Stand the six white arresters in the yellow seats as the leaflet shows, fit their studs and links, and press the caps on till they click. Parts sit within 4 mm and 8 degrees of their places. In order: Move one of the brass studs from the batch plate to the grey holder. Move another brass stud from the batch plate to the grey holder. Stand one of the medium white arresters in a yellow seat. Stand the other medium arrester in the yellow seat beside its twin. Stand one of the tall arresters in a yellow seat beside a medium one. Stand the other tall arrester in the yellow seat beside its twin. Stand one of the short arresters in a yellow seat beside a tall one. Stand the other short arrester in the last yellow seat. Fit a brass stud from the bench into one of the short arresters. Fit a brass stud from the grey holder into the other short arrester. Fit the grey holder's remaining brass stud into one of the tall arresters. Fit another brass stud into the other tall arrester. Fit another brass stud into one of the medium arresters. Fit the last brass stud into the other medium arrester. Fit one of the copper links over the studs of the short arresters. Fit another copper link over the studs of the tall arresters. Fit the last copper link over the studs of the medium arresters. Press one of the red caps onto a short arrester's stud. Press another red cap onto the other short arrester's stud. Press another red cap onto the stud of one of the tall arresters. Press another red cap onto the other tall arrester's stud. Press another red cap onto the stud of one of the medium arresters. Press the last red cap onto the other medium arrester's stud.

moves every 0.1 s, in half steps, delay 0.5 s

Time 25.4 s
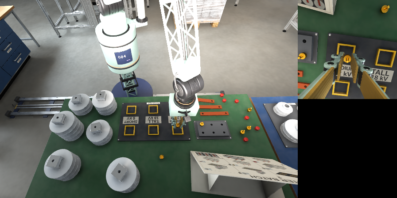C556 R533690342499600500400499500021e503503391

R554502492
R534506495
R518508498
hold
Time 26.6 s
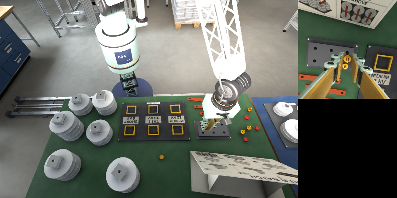C556 R568686336500600500400500499021e520512396

R498534500
R498526500
R500518500
R500508500
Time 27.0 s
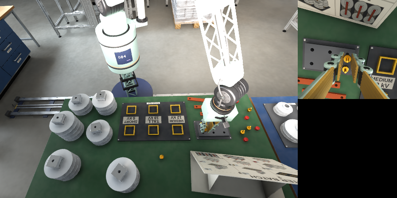C556 R568694336499600501400499499021e522518393

R500502500
hold
hold
R500502500500500500540
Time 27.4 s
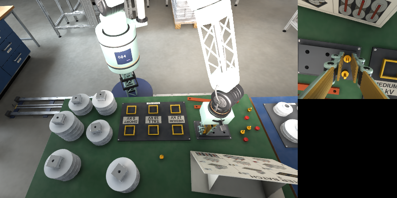C556 R568702336500600500400500499021e523523391

R500502500500500500540
R500502500500500500540
R500502500500500500540
R500500500500500500540
R500500500500500500529
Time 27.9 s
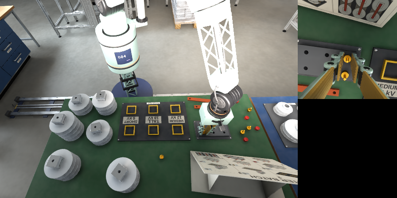C556 R568703336500600500400500499021e523523391

hold
hold
hold
hold
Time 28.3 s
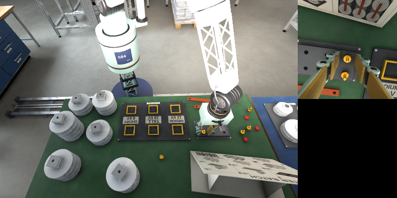C556 R568703336500600500400500499053e524524391

R500484500
R496454501
R475434508
R439436520
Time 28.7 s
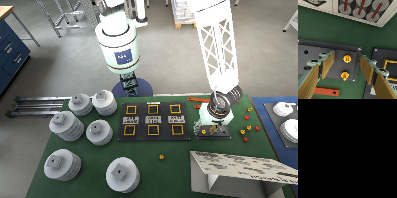C556 R568703336500600500400500499074e523524391

R410454528
R396464531
R394470532
R392474532
R393474534
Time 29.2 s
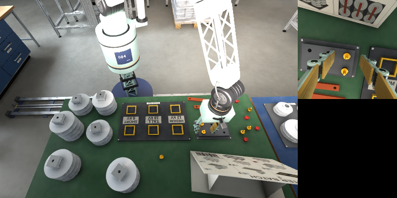C556 R566695337500600499400500499074e521517394

R393474534
R393476534
R392476532
R392476532
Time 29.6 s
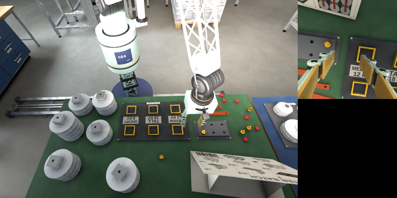C556 R546686343501600499400501499074e509502396

R393474534
R395474534
R394476532
R392476532
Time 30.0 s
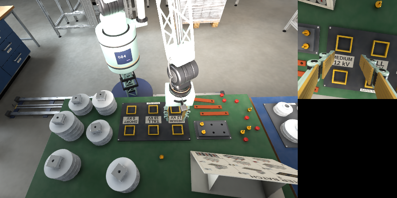C556 R524681350502600499400502499074e495491397

R392476532
R393474534
R393476534
R392476532
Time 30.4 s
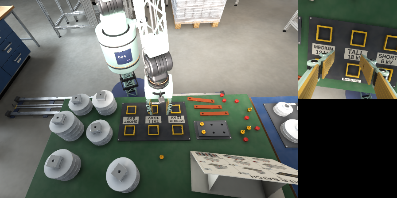C556 R502675357502600499400502499074e481482399

R392476532
R394476532
R395476534
R393478534
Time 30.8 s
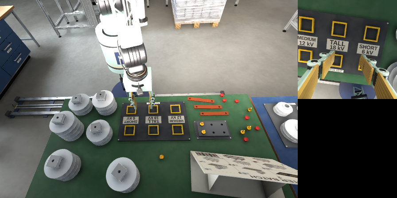C556 R480670363502600499400502499074e466474402

R393480534
R394482532
R396484531
R408490529
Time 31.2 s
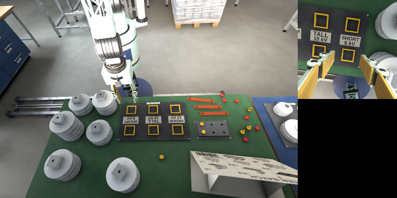C556 R458665370502600499400502499074e450468406

R423498523
R446506516
R467512509
R486512503
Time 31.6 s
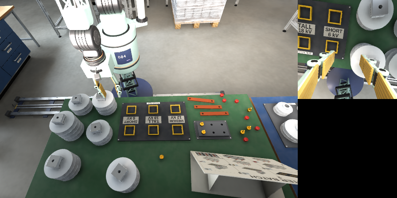C556 R436660377502600499400502499074e433462411

hold
hold
hold
R500530500
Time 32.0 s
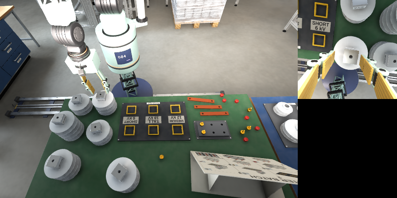C556 R420659382502600499400502499074e422461414

R500558500
R500566498
R500546502
R500522502
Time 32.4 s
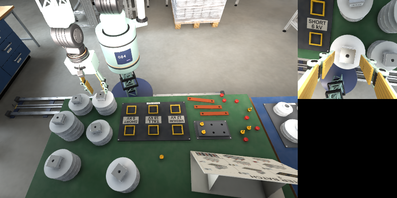C556 R418661383500600500400500499074e421462412

hold
hold
hold
R500502500500502500460
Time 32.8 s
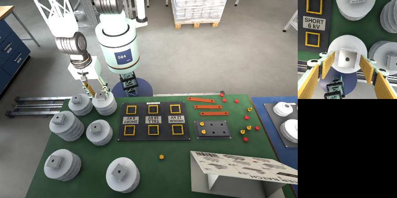C556 R418670382500600501400500499074e420469403

R498500502500502500460
R500500500500500500460
R500500500500500500465
hold
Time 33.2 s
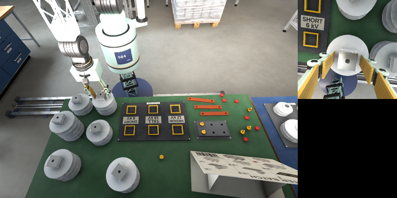C556 R418673383500600500400500499074e420472400

hold
R500496500
R504470499
R512442499
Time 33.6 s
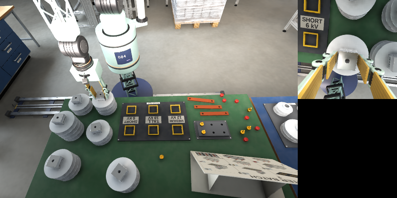C556 R418673383500600500400500500053e420472400

R539420500
R567418497
R593440494
R605466493
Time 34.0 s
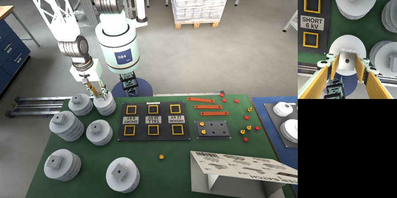C556 R418673383500600500400500500042e420471400

R613490493
R612496496
R612498496499498496500
R612500496
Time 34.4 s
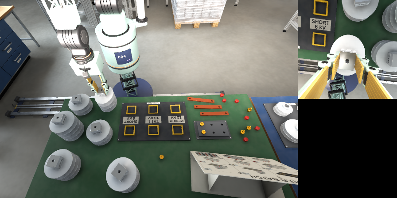C556 R425660383500600501400500500040e427462412

R612498496
R613498493
R612498496
R612498496
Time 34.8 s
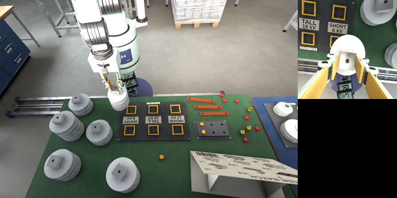C556 R447657381498600501400498500040e444460416

R612498496
R613498493
R613500493
R611500494
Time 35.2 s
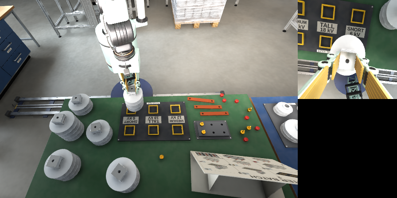C556 R470658380498600501400498500040e460462416

R608500496
R605498495
R593500496
R581502494
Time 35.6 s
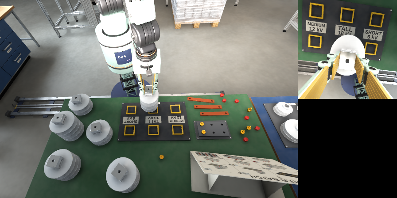C556 R494659380498600501400498500040e476465418

R561504497
R547504498
R531504499
R516504498
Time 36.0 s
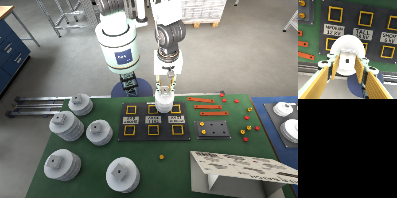C556 R516661379498600501400498500040e489469420

R504498499
hold
hold
hold
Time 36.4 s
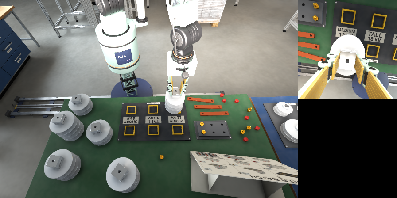C556 R529663378499600500400499500040e497473420

R500504500
R500516500
R500522500
R500516502
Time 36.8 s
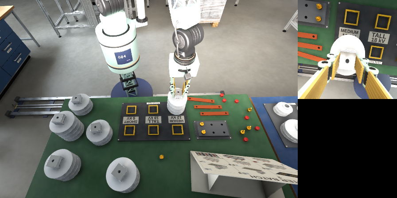C556 R531665378500600500400500500040e499474419

R500508500
R500504500
hold
R500496500
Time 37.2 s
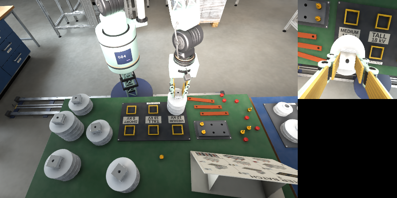C556 R532667378500600499400500500040e500476418

hold
hold
R500492500
hold
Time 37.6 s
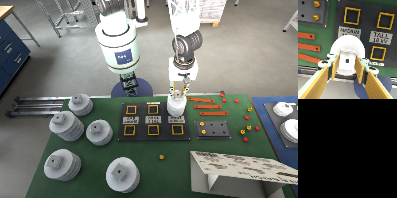C556 R532671378500600500400500499040e502479416

hold
hold
hold
hold
hold
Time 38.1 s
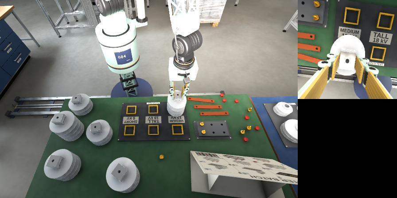C556 R532671378500600500400500499040e502478416

hold
R500500500500500500533
hold
hold
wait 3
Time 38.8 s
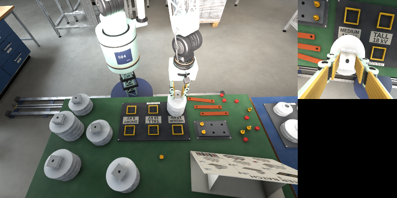C556 R532671378500600500400500500040e502478416

R500494502
R498468500
R489440494
R463426480
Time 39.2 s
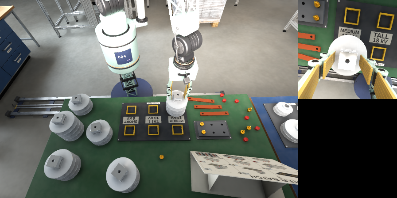C556 R532671378500600500400500500074e501478416

R436436463
R415460449502502502500
R405480443
R400496438500502502500
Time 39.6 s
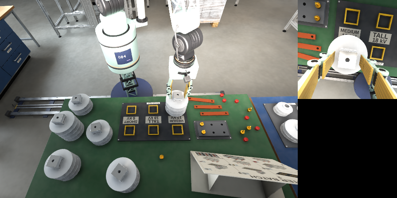C556 R531667378500600500400500500074e500477417

R399502441
R397504441498502502500
R399504441498504502500
R397502441
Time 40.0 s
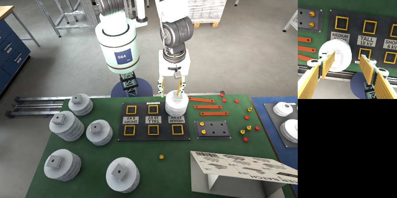C556 R518655370501600500400501500074e487468420

R399504441499502504500
R398506439
R398506439499502504500
R396504439
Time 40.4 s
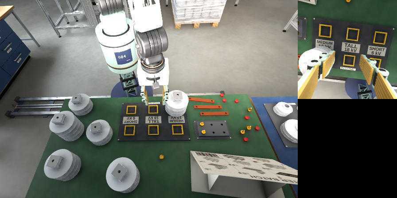C556 R497655357502600501400502501074e474468412

R397504441497502505500
R399504441497502505500
R399504441
R398504439497502503500
